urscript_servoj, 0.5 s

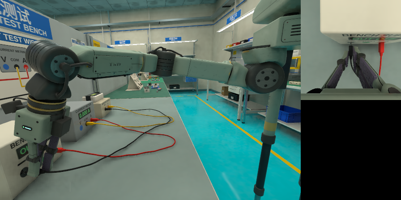R joints -7 102 -96 68 -96 79 61, 785 440 58, 35 9 -93, 26 -97 1, 11. Torso joints 596. Base. Camera 441 621 265, 32 -92 -22, -95 -31 -5
servoj([-0.1299, 1.7732, -1.6678, 1.1829, -1.6675, 1.3833, 1.0674])
rq_move(232)
set_torso([0.596])
set_base([0.000, 0.000, 0.0000])

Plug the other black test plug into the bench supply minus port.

servoj([-0.1541, 1.7649, -1.6714, 1.1196, -1.6718, 1.3736, 1.0391])
rq_move(254)
set_base([0.000, 0.000, -0.0001])
